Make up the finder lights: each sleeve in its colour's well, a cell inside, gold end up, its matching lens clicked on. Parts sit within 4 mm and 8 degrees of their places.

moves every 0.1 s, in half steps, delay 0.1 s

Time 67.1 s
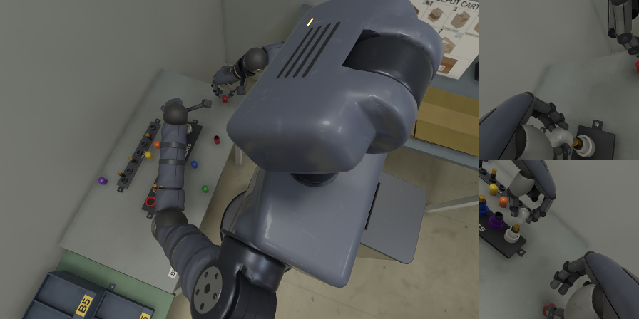C570 R484697387500600500404500527022t515529624i524565626m506565625r490540566l479539559e586639394 L444704364500600499540499408016t514467624i524438625m505436625r490457556l478458551e450667262

Le495498495
hold
L500500500t506468486m499519491
L500502500
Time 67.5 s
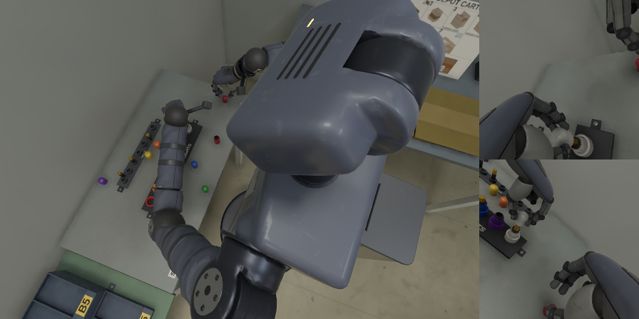C570 R484697387500600500404500527022t515529624i524565626m506565625r490540566l479539559e586639394 L444705364500600500540500409016t514468624i525438625m507435626r490457556l478458551e449667262

L500510500e498500498
L502520498e493498497
L500524498t505469486i495517493m499518491e491496495
L500524500e493496497
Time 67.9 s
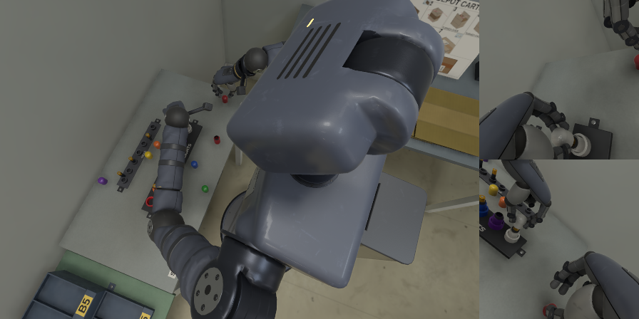C570 R484697387500600500404500527022t515529624i524565626m506565625r490540566l479539559e586639394 L444708364500600500540500409016t514468624i525438625m507436625r490457556l478458551e448666261

L500520500e498500498
L500516500t506467485e502502498
L500520500t506466484i497519493m499519491e504504497
L502524500t506465483i497520492e506504497
